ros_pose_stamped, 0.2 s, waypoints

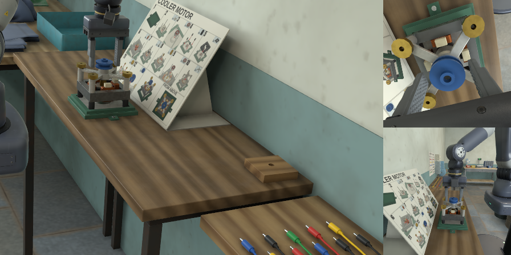R 440 245 951, 0 0 -100, -100 -1 0, 60. Camera -128 -1303 1442, 45 81 -37, 89 -44 10
pose: {position: {x: 0.4403, y: 0.2445, z: 0.9509}, orientation: {x: -0.711, y: 0.703, z: 0.000, w: 0.000}}
gripper: {position: 0.0600}

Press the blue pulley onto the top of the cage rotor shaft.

pose: {position: {x: 0.4417, y: 0.2461, z: 0.9702}, orientation: {x: -0.711, y: 0.703, z: 0.000, w: 0.001}}
